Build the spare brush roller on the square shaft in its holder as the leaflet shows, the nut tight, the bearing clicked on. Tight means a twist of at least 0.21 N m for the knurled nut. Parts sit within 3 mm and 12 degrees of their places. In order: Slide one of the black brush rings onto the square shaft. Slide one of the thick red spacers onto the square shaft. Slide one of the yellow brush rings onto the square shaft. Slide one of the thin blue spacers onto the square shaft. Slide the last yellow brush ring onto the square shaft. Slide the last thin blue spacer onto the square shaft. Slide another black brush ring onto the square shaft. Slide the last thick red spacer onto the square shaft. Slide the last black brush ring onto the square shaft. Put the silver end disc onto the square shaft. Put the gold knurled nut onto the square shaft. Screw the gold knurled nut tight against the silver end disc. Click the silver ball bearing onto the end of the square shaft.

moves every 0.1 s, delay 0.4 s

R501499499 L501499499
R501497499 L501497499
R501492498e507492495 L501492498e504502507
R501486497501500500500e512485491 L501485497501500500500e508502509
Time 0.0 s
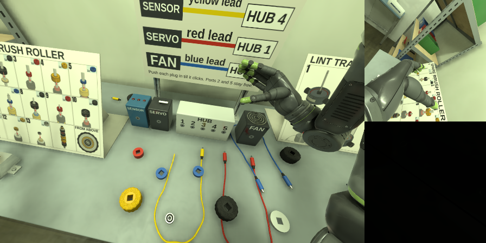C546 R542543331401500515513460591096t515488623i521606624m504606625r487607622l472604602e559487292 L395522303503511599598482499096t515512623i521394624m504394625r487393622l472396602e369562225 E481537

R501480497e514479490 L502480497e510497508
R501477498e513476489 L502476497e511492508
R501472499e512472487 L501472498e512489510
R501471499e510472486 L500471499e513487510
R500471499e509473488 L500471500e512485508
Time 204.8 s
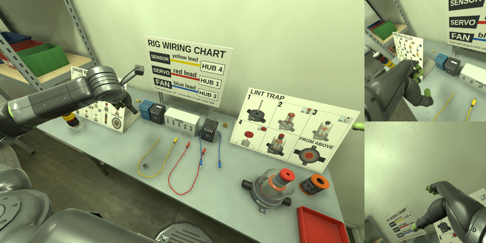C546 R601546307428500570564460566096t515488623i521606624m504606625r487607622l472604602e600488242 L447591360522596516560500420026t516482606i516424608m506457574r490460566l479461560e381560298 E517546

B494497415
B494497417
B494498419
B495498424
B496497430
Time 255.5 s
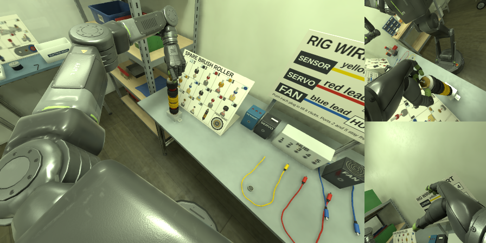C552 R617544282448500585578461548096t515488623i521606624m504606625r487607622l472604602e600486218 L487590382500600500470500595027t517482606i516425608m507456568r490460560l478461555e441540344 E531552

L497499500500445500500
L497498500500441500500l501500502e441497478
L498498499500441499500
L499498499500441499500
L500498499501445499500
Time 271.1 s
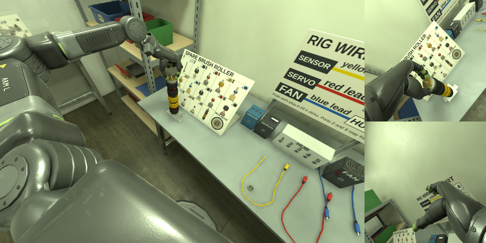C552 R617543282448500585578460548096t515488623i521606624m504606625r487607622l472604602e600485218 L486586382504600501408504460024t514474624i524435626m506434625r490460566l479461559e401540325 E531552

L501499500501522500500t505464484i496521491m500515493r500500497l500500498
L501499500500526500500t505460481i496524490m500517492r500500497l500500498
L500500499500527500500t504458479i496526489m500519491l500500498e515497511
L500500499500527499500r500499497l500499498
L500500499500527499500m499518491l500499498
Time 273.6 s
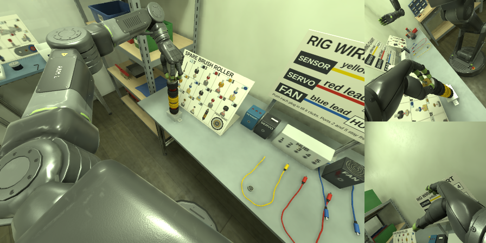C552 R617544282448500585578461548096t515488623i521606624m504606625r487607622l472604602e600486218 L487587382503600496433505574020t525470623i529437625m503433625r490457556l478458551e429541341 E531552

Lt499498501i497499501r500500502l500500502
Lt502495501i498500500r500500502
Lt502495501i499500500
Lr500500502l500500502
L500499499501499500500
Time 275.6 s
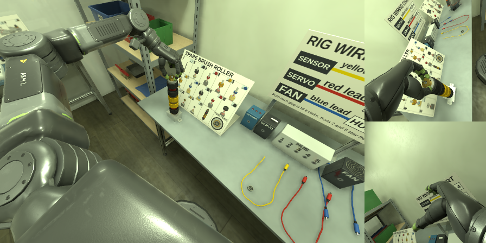C552 R617544282448500585578460548096t515488623i521606624m504606625r487607622l472604602e600486218 L486587382504600499401505511021t515471624i524437624m506433625r490460564l479461557e409541331 E531552

L501499499500512499500i497514495r500500497l500500498
L501499500500518499500t506461481i497516494m495521491l500500498
L501499500500519499500t507457477i497518493m499523489r500499497l500500498
L501499499500519500500t505456477l500499498
L501500499500519500500
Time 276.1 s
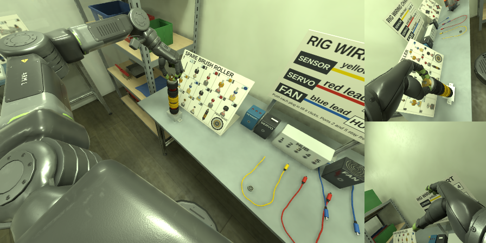C552 R617544282448500585578460548096t515488623i521606624m504606625r487607622l472604602e600486218 L486587381504600499402504518020t515471624i523439624m506434625r490460560l479460554e411541333 E531552

L501500499500519499500r499499499
L501500499500519499500t500456477l500499499e519498508
L500500499500519499500
L501499500500519499500t499457477i498514494m495522489r500498499
L502499501500519499500t498459478i499509496m495523489
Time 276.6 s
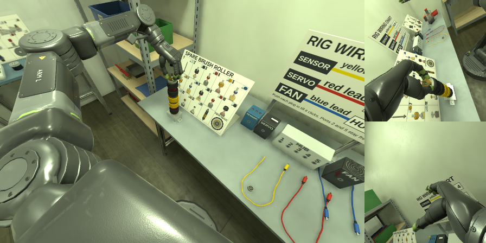C552 R617544282448500585578460548096t515488623i521606624m504606625r487607622l472604602e600486218 L486587382503600498413504549019t521471625i523440624m510435625r490459557l479459552e419541337 E531552

L503499501500518499500i499507497
L504499501500513499500t500462478i498509495m496521490
L505499501500507499500t500464479i499506497
L504499501500501499500t498474486i500501499m494516493r500500501l500500501
L502498503500496500500t495506502i501495501m499497500r500503503
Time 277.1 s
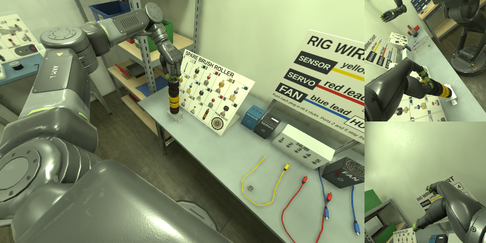C552 R617543282448500585578460548096t515488623i521606624m504606625r487607622l472604602e601486218 L486587381503600497433504574007t522465623i522450621m512435625r490457556l478458551e429541341 E531552

L500499503500494500500t493529508i501484502m500483503r500504506l501502505
L499499503501494500500t493536509i501483502m501480504r500502505l501503507
Lt491541508m501484503r500500504
L497500505501497500500t489544506m500493501r500500502l500501504
Lt486543503r500500502
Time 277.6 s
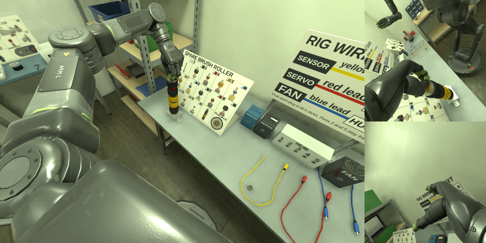C552 R617544282448500585578460548096t515488623i521606624m504606625r487607622l472604602e600486219 L486587381503600496435505576000t523449616i523437624m506439623r490460559l478459552e430541342 E531552

Lt484542501r500500502
Lt495508499r500500502
Lt502488501r500500502
Lt505482502
Lt504486501
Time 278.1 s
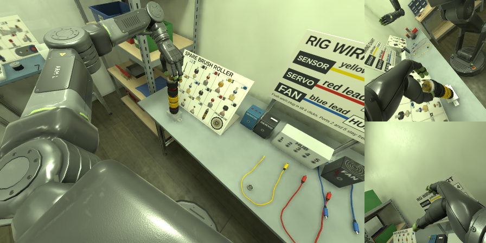C552 R617544282448500585578460548096t515488623i521606624m504606625r487607622l472604602e600486218 L486587382503600497432505573060t512499623i524424625m506423625r490460564l478461559e429541341 E531552

hold
L501499499
hold
hold
L499499499500478500500e476496491
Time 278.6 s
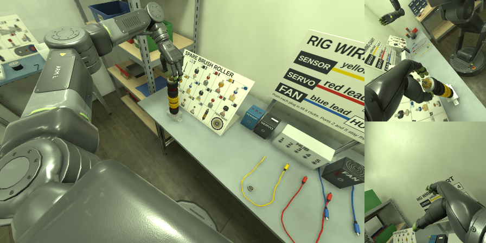C552 R617543282448500585578460548096t515488623i521606624m504606625r487607622l472604602e600486218 L486586381503600497432505573045t514484624i524424625m506423625r490460566l479461559e428541341 E531552

L499499498500457500500
L497498497500445500500
L498498497500448499500t500499500i500503500m500503500
L500498499500466499500t500493500i500509500m500509500
L501498500500486499500t500489500i500512500m500512500
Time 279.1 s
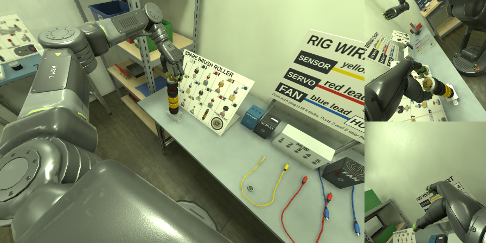C552 R617544281448500585578461548096t515488623i521606624m504606625r487607622l472604602e599485218 L486587381503600498414504551044t515483624i524424625m506423625r490460566l479461559e419540337 E531552

Lt500489500i500513500m500512500
Lt500489500i500506500m500506500
Lt500501500i500503500m500501500
Lt502483495i499507497m500508496r500499499l500500499
Lt504468487i497516494m499517492r500500497l501500498
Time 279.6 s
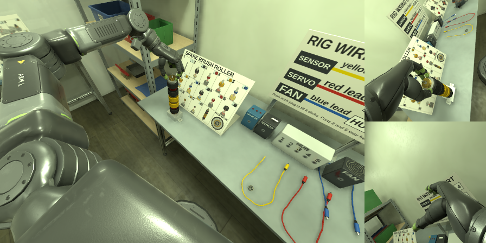C552 R617543282448500585578460548096t515488623i521606624m504606625r487607622l472604602e600485218 L487586381505600499400505505025t515475625i524435626m506434626r490460566l479461559e408541331 E531552

Lt506456478i496521490m499522488
L501499499m499522489r500500497l501499497
Lt506457478i497523490m500524488r500500497
L501499499500507500500t506459480i498520492m501522490l501500498
L500499499500515499500t505467486i498514495m502519492r500500497l500500498e511497507
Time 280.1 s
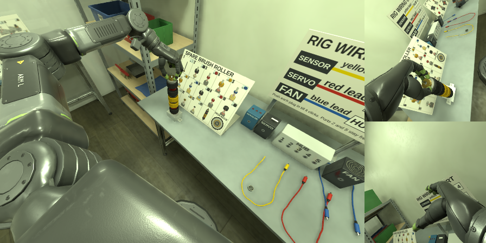C552 R617543282448500585578460548096t515488623i521606624m504606625r487607622l472604602e600485218 L486586381504600499400505505021t515472624i523438625m505435625r490460564l479461558e408541330 E531552

L500499499500520499500t505469487i496509497m502519492l500500498
L500499500501520500500t504464484i497513495m500521490r500499497l500500498
L501499500500521500500t503461481i496517493m501523489l500499498
L501499499500521500500t501457478i496519492m501525488r500499498
L501500499500521500500t499457478m500524488
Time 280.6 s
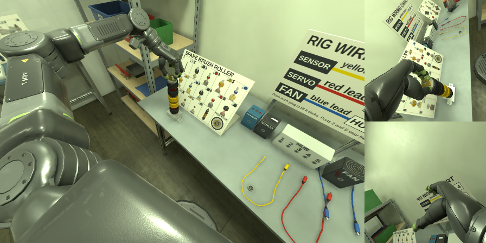C552 R617544282448500585578460548096t515488623i521606624m504606625r487607622l472604602e600486218 L486587381505600499402505521019t517472624i524441625m504435626r490460560l479460554e411540333 E531552

L500500499500520499500r499499499l500499499
L501500500500520499500t498457477i497516493r499499499
L501500500500520499500
L501499500500521500500t496457477i498510495m496522489r500499499e524497508
L502499500500519499500t500459479i497512494m496521490
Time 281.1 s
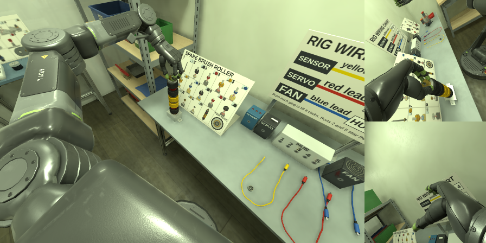C552 R617544282448500585578460548096t515488623i521606624m504606625r487607622l472604602e600486218 L486587381503600498416504554017t522472624i524443624m507437625r490459557l479459552e421541338 E531552

L503499501500513499500m497522489r500499499
Lt500463481i499506497m498522489
L503499502500499500500t497481490i501501499m495511493r500500502l500500501
L503499503500496500500t494506501i502487503m496494500r500501503l501503503
L501499504500494501500t492530507i502481502m500481503r500502508l501503506
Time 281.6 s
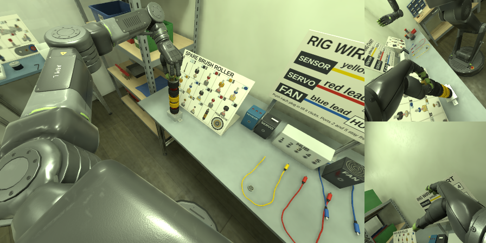C552 R617543282448500585578460548096t515488623i521606624m504606625r487607622l472604602e600486218 L486587381503600496437505578000t523459621i520451621m511441624r490458556l478459551e431540342 E531552

L500499503501494500500t491533507i501481502m500479504r500501505l501502507
Lt489538506m500485502l500500505
L498502505t486540504m500495500r500500502
Lt485532501r500500502
Lt497504500r500500502
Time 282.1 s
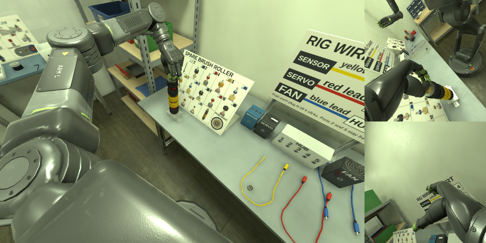C551 R617544282448500585578460548096t515488623i521606624m504606625r487607622l472604602e600486219 L487586381503600496434505575013t524457619i523429625m507429625r490459562l479462557e429540342 E531552

Lt503491501r500500502
Lt505486501
hold
L499498497
hold
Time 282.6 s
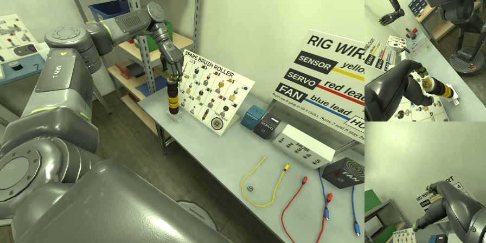C552 R617544282448500585578461548096t515488623i521606624m504606625r487607622l472604602e600486218 L487587381503600497433505574053t512492624i523424626m507423625r490459565l479461559e429541340 E531552

hold
hold
hold
L500499499500480500500
L499499499500460500500e457500483
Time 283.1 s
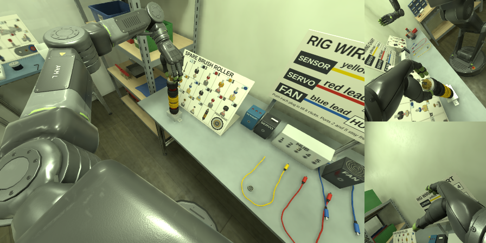C552 R617544282448500585578461548096t515488623i521606624m504606625r487607622l472604602e600486218 L486587381503600497433505574045t515483624i523424626m507423625r490459566l479461559e428541341 E531552

L497498498500449500500
L498497497500452499500t500498500i500503500m500502500
L500498498500469499500t500493500i500509500m500508500
L501498499500488499500t500489500i500512500m500512500
Lt500489500i500513500m500512500
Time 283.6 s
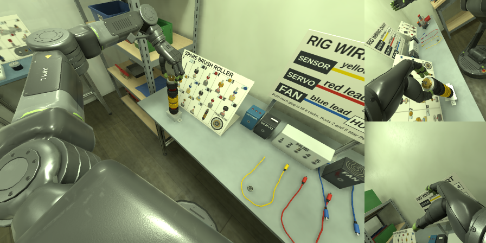C552 R617544281448500585578460548096t515488623i521606624m504606625r487607622l472604602e600486218 L486587381503600498408504538045t515483624i523424626m507423625r490459566l479461559e415541335 E531552

Lt500489500i500506500m500510500
Lt501500500i500503500m500501500
Lt502484495i499507497m499508496r500500499l500500499
Lt503468487i498515494m499515492r500500497l501500497
Lt505458479i497520491m499521489
